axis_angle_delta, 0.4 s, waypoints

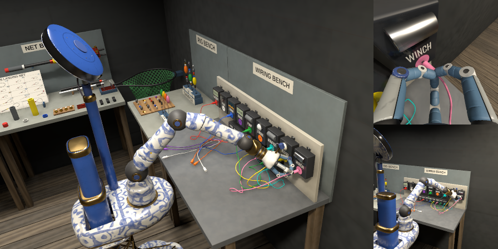R 695 -356 984, 59 -62 -51, -81 -44 -39, 1, tips 0 -8 130, 8 1 134, -8 2 134. Base. Camera -93 -1289 1930, 28 83 -49, 92 -37 -10

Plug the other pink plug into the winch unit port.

position: 1.0 0.1 0.0; rotation: 0.03 -0.24 0.97 0.1; gripper: 0.4; thumb: 0.0 0.9 -0.6; index: -2.2 -0.9 -1.9; middle: 2.0 -0.9 -1.8
base: 0.0 0.0 0.0
